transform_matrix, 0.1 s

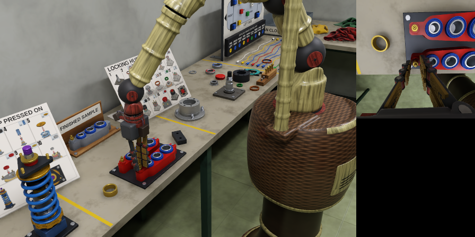R 306 531 78, 0 1 -100, 28 -96 0, 23. Base. Camera -576 1043 799, 69 -54 -48, -64 -77 -5
matrix: 0.960 0.280 0.001 0.306 0.280 -0.960 0.005 0.531 0.002 -0.005 -1.000 0.078; gripper: 0.023
base: 0.000 0.000 0.000

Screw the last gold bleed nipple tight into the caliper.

matrix: 0.962 0.272 0.008 0.306 0.272 -0.962 0.007 0.532 0.010 -0.004 -1.000 0.078; gripper: 0.008
